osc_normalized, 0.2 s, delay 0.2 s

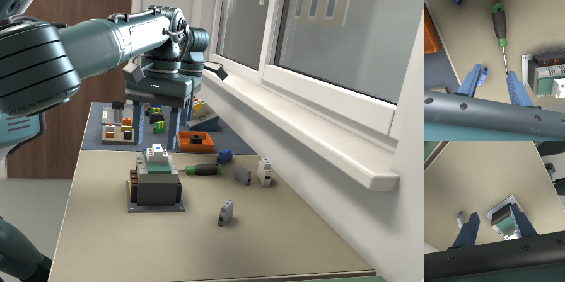R 403 -171 183, 0 0 -100, -94 34 0, 55. L 492 129 152, 0 1 -100, -29 -96 0, 46. Base. Camera 377 -850 402, 19 94 -29, 98 -16 12

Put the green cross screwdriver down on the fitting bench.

done
